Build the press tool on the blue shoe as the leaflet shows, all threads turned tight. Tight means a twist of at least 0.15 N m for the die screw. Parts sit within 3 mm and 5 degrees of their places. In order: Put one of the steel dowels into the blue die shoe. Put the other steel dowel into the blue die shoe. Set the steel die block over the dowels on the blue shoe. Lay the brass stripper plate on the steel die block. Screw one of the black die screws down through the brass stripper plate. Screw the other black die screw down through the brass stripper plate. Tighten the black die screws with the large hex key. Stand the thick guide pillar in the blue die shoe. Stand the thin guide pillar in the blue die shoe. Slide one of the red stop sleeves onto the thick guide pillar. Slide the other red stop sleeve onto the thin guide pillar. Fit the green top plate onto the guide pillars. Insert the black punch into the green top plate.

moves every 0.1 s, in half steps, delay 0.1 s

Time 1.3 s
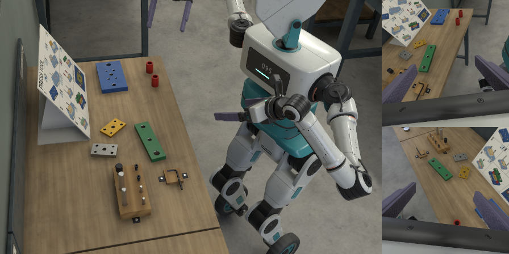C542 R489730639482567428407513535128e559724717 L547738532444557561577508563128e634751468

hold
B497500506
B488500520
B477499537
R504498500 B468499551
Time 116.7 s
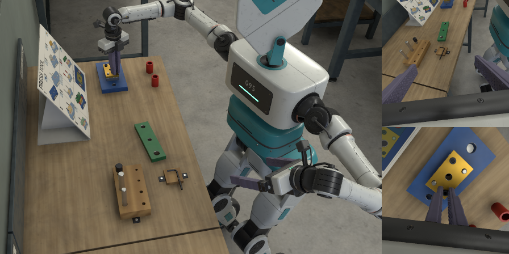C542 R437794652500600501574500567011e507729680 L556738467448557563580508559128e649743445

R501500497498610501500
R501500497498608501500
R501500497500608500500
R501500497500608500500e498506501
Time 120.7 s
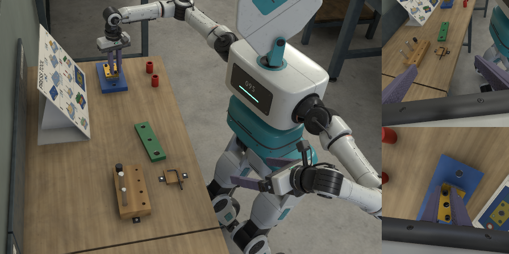C542 R437794651500600500420500440020e507730680 L556738467448557563580508559128e648744445

R500500500500390500500
R500500500500398500500
R500500500500438500500
R500500500500478500500
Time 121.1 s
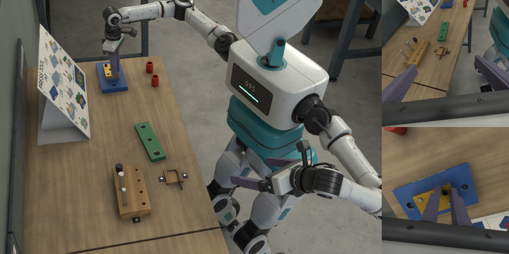C542 R437794651500600500483500402020e507729680 L556738467448557563580508559128e648744445

hold
R500500500500500500479
hold
hold
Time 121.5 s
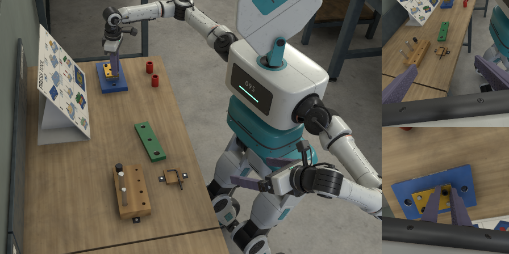C542 R437794651500600500487500401017e507729680 L556738467448557563580508559128e648744445

hold
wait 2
R500500500500546500500
R500502500500592500500
R500502500500608500500
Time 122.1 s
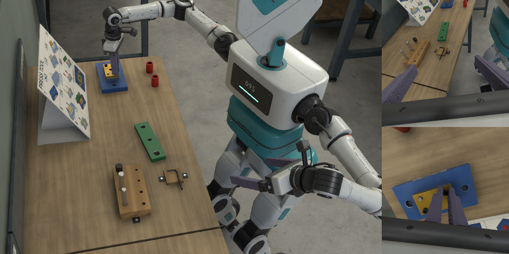C542 R437794651500600500473500404011e507729680 L556738467448557563580508559128e648744445

R500502500500608500500
R500502500500610500500
R500500500500610500500
R500500500500608500500
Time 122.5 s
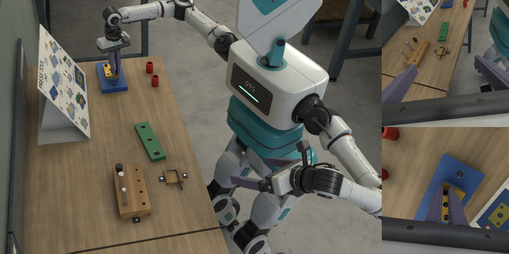C542 R437794651500600500411500454011e507729680 L556738467448557563580508559128e648744445

R500500500500608500500
R500500500501610502500
R500502500501610502500
R500502500500608500500
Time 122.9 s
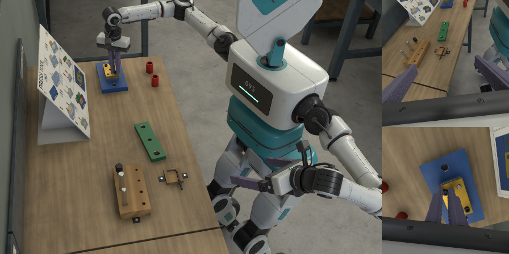C542 R437794651500600500406500534011e507729680 L556738467448557563580508559128e648744445

R500500500500608500500
R500502500500610500500
R502502499500610500500
R502502499500608500500
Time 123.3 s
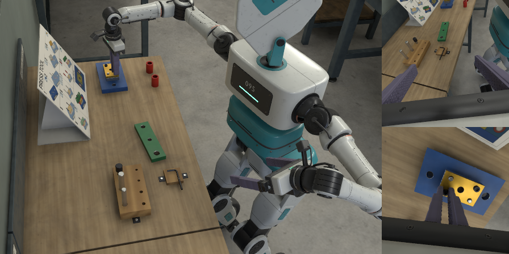C542 R437794651500600500461500592011e507729680 L556738467448557563580508559128e648744445

R502502499500608500500
R502500499500610500500
R502500499500610500500
R502500499500608500500
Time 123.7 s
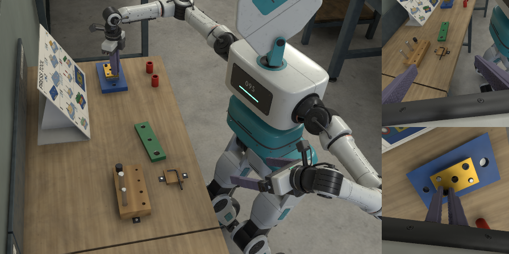C542 R437794651500600500541500591011e507729680 L556738467448557563580508559128e648744445

R502500499500608500500e500508500 Le498500501
R501500497500610500500
R501500497500610500500
R501500497500608500500
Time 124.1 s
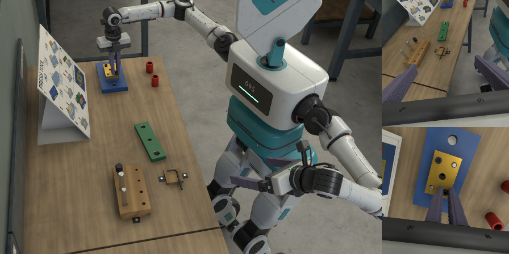C542 R437794652500600500595500531011e507730680 L556738467448557563580508559128e648744445

R500500500500608500500
R500502500500608500500
R499502498500602500500
R499500498500564500500
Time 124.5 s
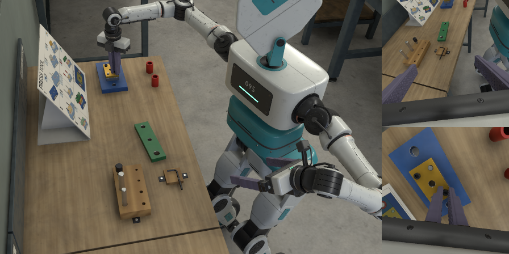C542 R437794652500600500588500452011e507730680 L556738467448557563580508559128e648744445

R499500498500522500500
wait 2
R499500498500500500510
R499500498500500500509
hold
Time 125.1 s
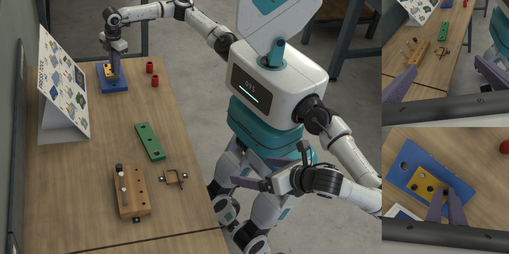C542 R437794651500600501570500429011e506730680 L556738467448557563580508559128e648744445

hold
hold
R501500502
R501500502500476500500
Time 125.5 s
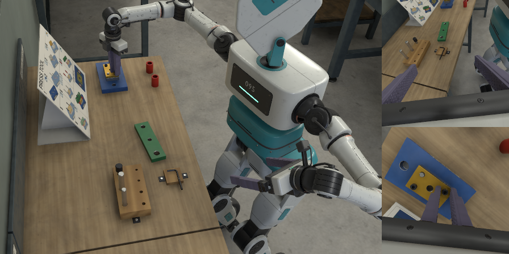C542 R437794651500600500570500429020e506730680 L556738467448557563580508559128e648744445

R501500502500432500500
R500500500500402500500
R500500500500392500500
R500500500500390500500
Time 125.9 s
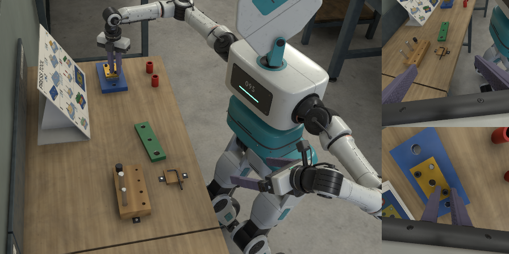C542 R437794651500600500597500475020e507729680 L556738467448557563580508559128e648744445

R500500500500390500500
R500500500500392500500
R501500502500392500500
R501500502500390500500
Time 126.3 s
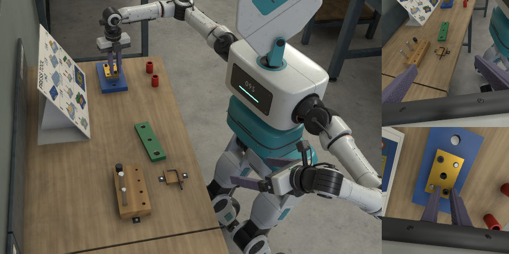C542 R437794651500600500584500554020e507729680 L556738467448557563580508559128e648744445

R500500500500390500500
R500500500500392500500
R500500500500392500500
R500500500500390500500
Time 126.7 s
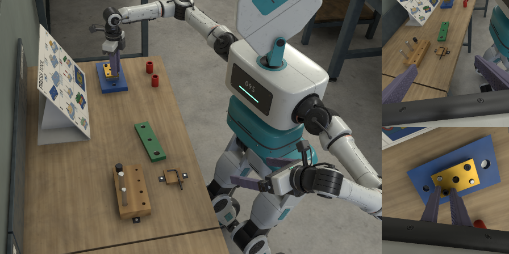C542 R437794651500600500517500599020e507729680 L556738467448557563580508559128e648744445

R500500500500390500500
R500500500500392500500
R500500500500392500500
R500500500500390500500
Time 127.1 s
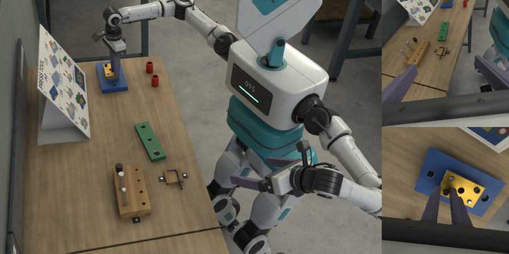C542 R437794651500600500439500579020e507729680 L556738467448557563580508559128e648744445

R500500500500390500500
R500500500500392500500
R500500500500392500500
R499500498500390500500
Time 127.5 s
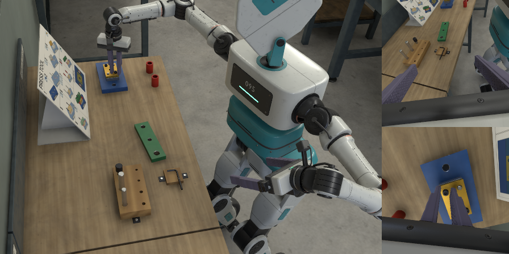C542 R437794651499600500400499509020e507728680 L556738467448557563580508559128e648744445

R499500498502390499500
R500500500502392499500
R500500500499392498500
R501500502499390498500
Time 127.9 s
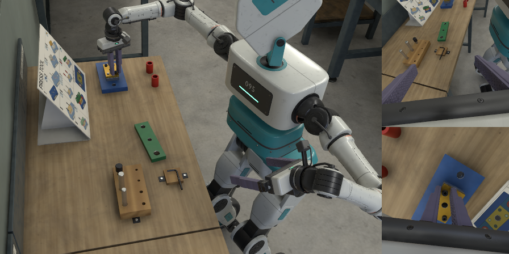C542 R437794651500600500426500433020e507728680 L556738467448557563580508559128e648744445

R500502500500390500500
R500500500500416500500
R500500500500460500500
hold
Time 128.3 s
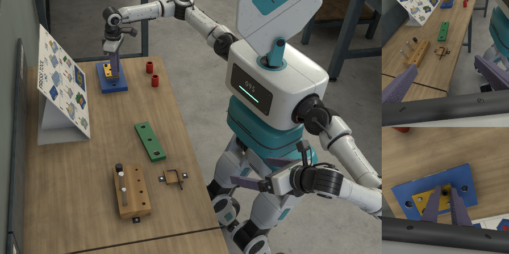C542 R437794651500600500485500401020e507729680 L556738467448557563580508559128e648744445

hold
R500500500500500500479
hold
hold
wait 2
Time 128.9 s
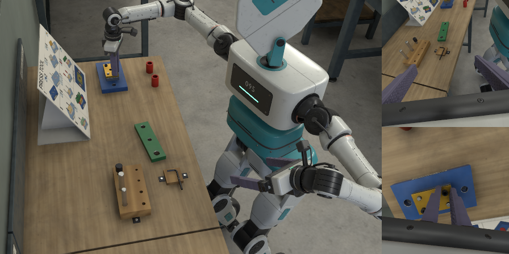C542 R437795651500600500487500401012e507728680 L556738467448557563580508559128e648744445

hold
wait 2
R500498500500546500500
R500500500500592500500
R500500500500608500500
